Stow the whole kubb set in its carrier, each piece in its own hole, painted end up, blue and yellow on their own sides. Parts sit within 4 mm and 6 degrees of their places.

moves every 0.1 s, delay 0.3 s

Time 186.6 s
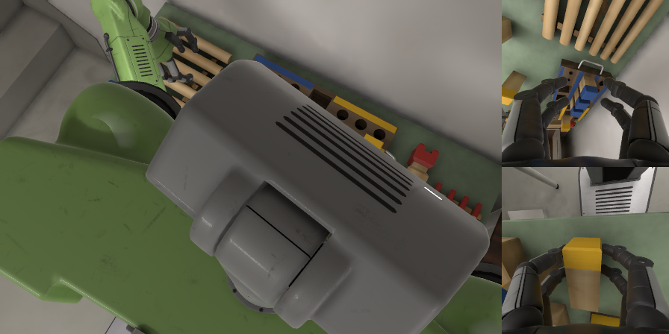C572 R536789279516598490416519551043t518471646i518529646m482529646r482471646e564714220 L455744395536593507517486598052t519534646i518466646m482466646r482534646e455704319

R506486533500471484500
R507490535500470482500
R507492535499470480500
R507492534498471480500
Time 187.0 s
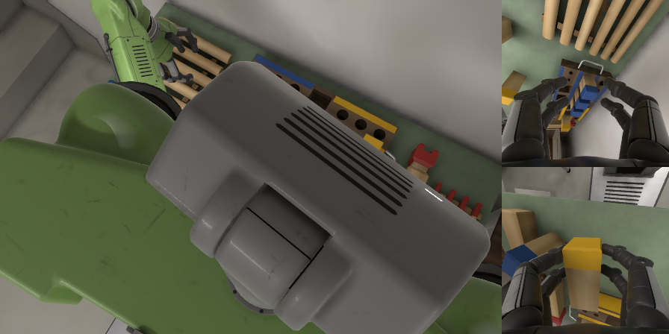C572 R538778286528596496410528533043t518471646i518529646m482529646r482471646e562714225 L455744395536593508517485597052t519534646i518466646m482466646r482534646e455704319

R506492534497471479500
R506491533497472479500
R505490533496473478500
R504490532495473477500
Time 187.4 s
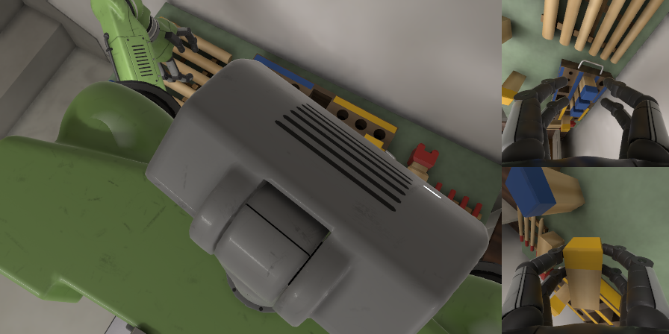C572 R541775302551585511415552493042t518471646i518529646m482529646r482471646e557715235 L455744395536593507517486598052t519534646i518466646m482466647r482534646e455704319

R503490532495474477500
R502489532495475476500
R501488532494475476500
R500488531493476475500
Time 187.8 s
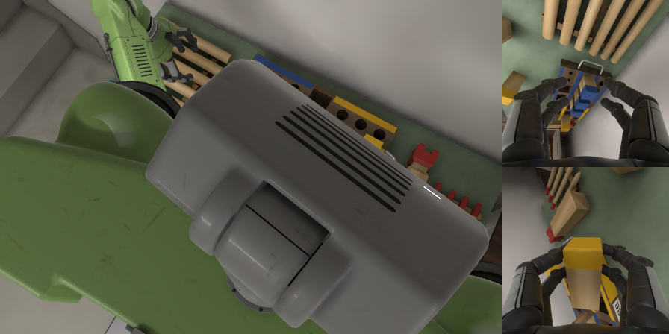C572 R544770318569565532450575457042t518471646i518529646m482529646r482471646e551715242 L455744395536593507517486598052t519534646i518466646m482466646r482534646e455704319

R499488530493476474500
R499488530493477474500
R498488529493478474500
R496488529493478473500
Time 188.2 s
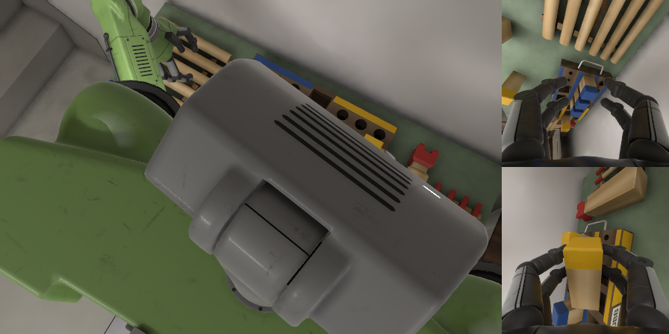C572 R544765333574544552496579439042t518471646i518529646m482529646r482471646e548716246 L455744395536593507517486598052t519534646i518466646m482466646r482534646e455704319

R495489529492478472500
R495489528492479472500
R494490528492480472500
R493492528493480471500
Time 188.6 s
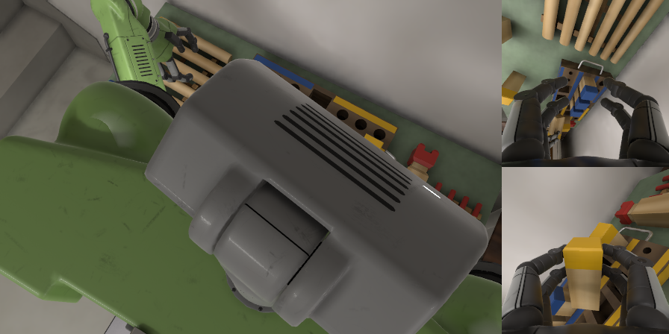C572 R543760345569525568538567437042t518471646i518529646m482529646r482471646e547717247 L455744395536593507517486598052t519534646i518466646m482466646r482534646e455704319

R493495526493481472500
R493498523493483474500
R494505519494486478500
R495513515496489482500
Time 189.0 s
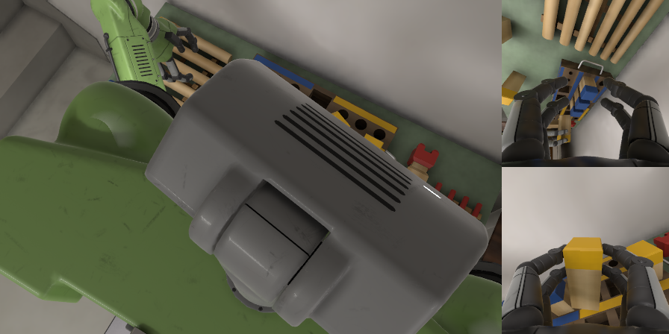C572 R540755359551507586580531449042t518471646i518529646m482529646r482471646e547717248 L455744395536593507517486598052t519534646i518466646m482466646r482534646e455704319

R497518507497493490500
R499517502499497497500
R500511499
R501504498500500500500
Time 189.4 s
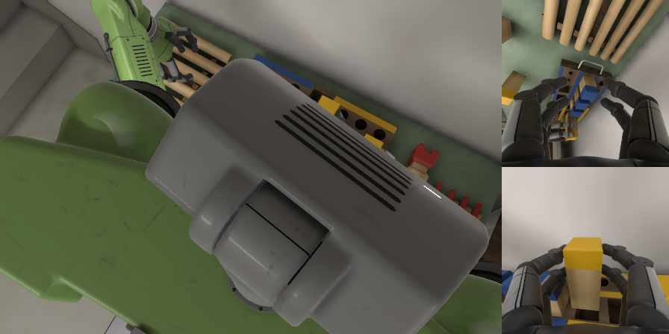C572 R537757367538500593593503462042t518471646i518529646m482529646r482471646e546718251 L455744395536593507517486598052t519534646i518466646m482466646r482534646e455704319

hold
hold
hold
R500499499
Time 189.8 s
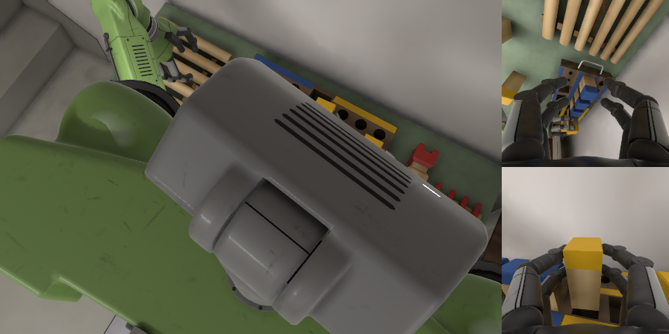C572 R536762368535500594594500465042t518471646i518529646m482529646r482471646e545718253 L455744395536593507517486598052t519534646i518466646m482466646r482534646e455704319

R500500499
R499502499500501501500
R499503499499502501500
R499503499
R499503499500501500500
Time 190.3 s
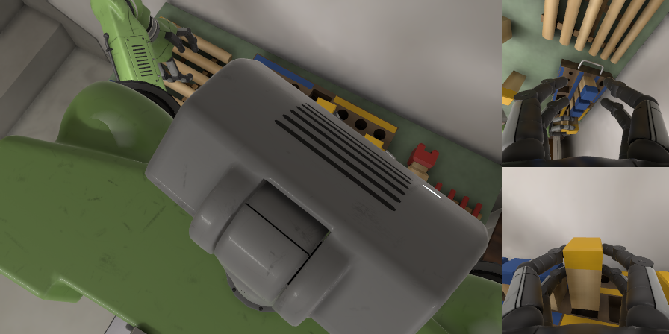C572 R536762367535500594594500465042t518471646i518529646m482529646r482471646e545718253 L455744395536593507517486598052t519534646i518466646m482466646r482534646e455704319

R500504499
R500505499
R501506499
R500507499
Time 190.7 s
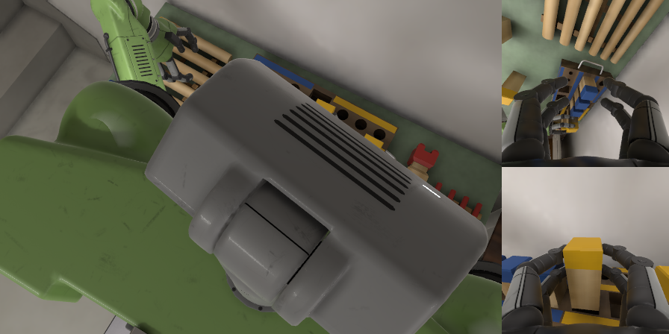C572 R536764368537501593593500463042t518471646i518529646m482529646r482471646e544718255 L455744395536593507517486598052t519534646i518466646m482466646r482534646e455704319

R500509498
R500514498
R500514500500500501500
R500513499
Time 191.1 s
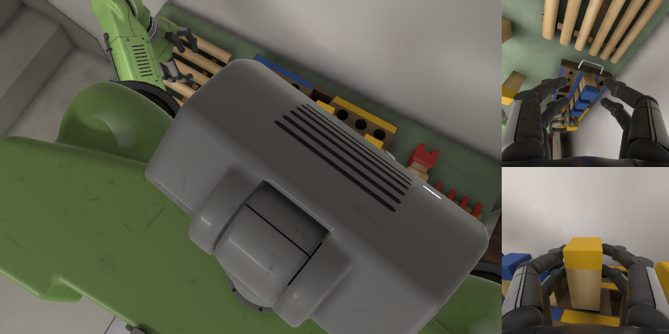C572 R536768367538501593593500462042t518471646i518529646m482529646r482471646e542719257 L455744395536593508517485597052t519534646i518466646m482466646r482534646e455704319

R500511499
R500509499
R500506499
R500504499
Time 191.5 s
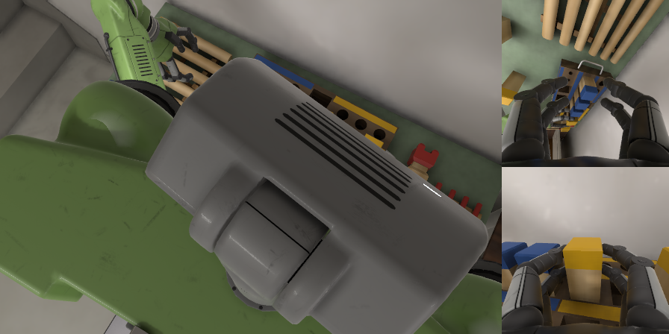C572 R536774367538501593593501462042t518471646i518529646m482529646r482471646e540719261 L455744395536593507517486598052t519534646i518466646m482466646r482534646e455704319

hold
hold
hold
Rt500511497i500483496m500483496r500516496
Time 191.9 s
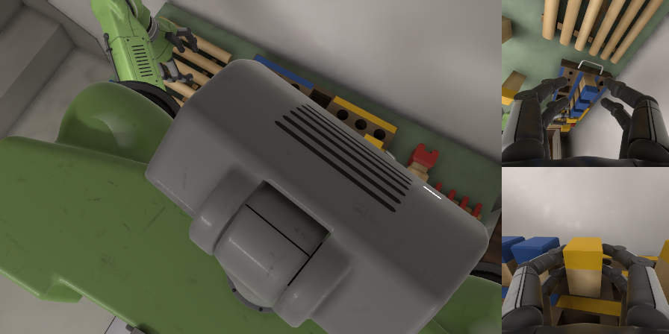C572 R536776367538501593593501462042t518471646i518529646m482529646r482471646e538719263 L455744395536593507517486598052t519534646i518466646m482466646r482534646e455704319

Rt500499500i500499500m500499500r500501500
Ri500501500m500501500r500499500
Rt500499500i500501500m500501500r500499500
Rt500498500i500501500m500501500r500498500
Rt500497500i500502500m500501500r500497500
Rm500501500
Rt500499500m500501500
R499495495r500498500
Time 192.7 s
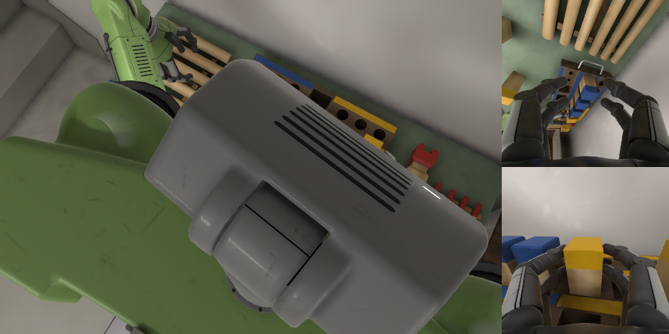C572 R536776368538502593593501462048t518468646i518532646m482533646r482469646e539719263 L455744395537593507517486598052t519534646i518466646m482466646r482534646e455704319

R496488488
R492479479
R490471472
R492465465497502501500t500499500m500501500
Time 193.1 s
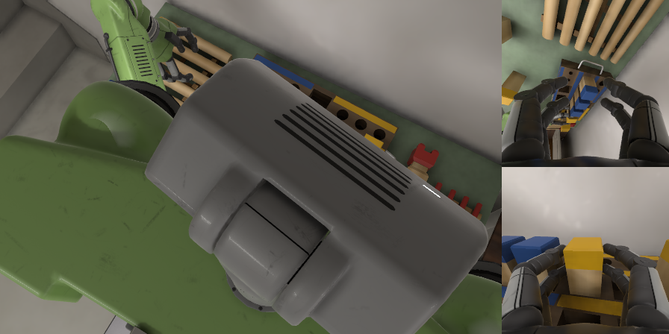C572 R536775367538502593593501462051t518467646i518534646m482533646r482468646e539719262 L455744395536593507517486598052t519534646i518466646m482466647r482534646e455704319

R496462459490506502500i500501500
R504469460481510504500
R512482467473513506500
R519494475468514508500
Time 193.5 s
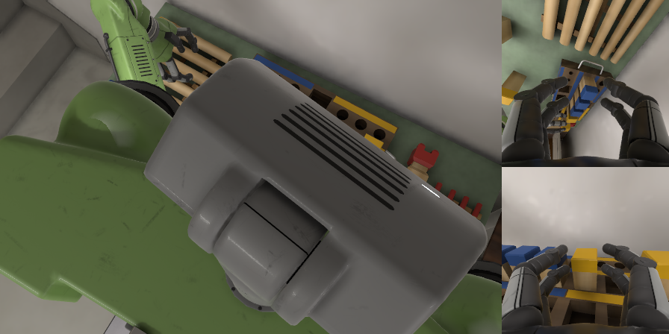C572 R532762354539506592592500461052t518466646i518534646m482534646r482466646e550717244 L455744395537593507517486598052t519534646i518466646m482466646r482534646e455704319

R523502479466514509500
R525505481466514509500
R526507482466513510500
R529508481466512512500
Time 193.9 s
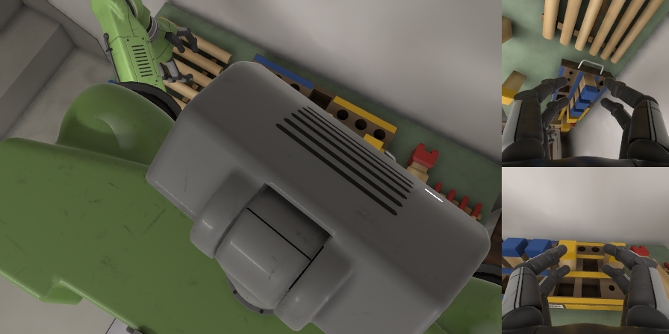C572 R538757341551544574584490447053t518466646i518534646m482534646r482466646e555710238 L455744395537593507517486597052t519534646i518466646m482466646r482534646e455704319

R531509479467511514500
R532509477468509516500
R533509476469508517500
R535509474469507519500
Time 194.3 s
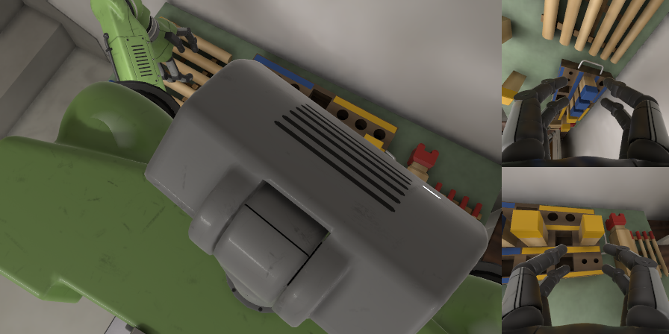C572 R549761332551579535578475442053t518466646i518534646m482534646r482466646e550706242 L454744395537593507517486598052t519534646i518466646m482466647r482534646e455704319

R536509472470507520500
R537509468472506522500
R537509464475506523500
R536508459477506524500
